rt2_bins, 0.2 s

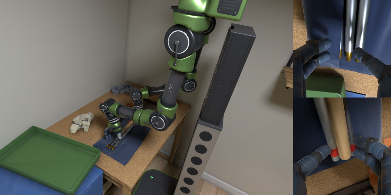R 365 -54 51, 34 -5 -94, 93 -13 35, 36, tips 0 -27 145, 12 25 146, -12 25 147. L 396 163 57, 17 -3 -99, -98 13 -17, 35, tips 0 27 145, 12 -25 146, -12 -26 146. Base. Camera -36 956 939, 25 -81 -52, -92 -37 13

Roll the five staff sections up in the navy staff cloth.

0 138 127 133 130 143 128 185 128 128 128 128 128 128 128 128 128 134 127 128 128 128 128 184 128 128 128 128 128 128 128 128 128 128 128 128
